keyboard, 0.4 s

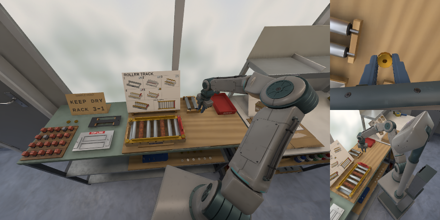R 262 599 540, 0 100 0, 44 0 -90, 23. Base. Head 18 48. Camera 732, 0 74 67, 100 0 0

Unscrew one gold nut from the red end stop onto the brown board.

> d58 f55 w8 e41 x4
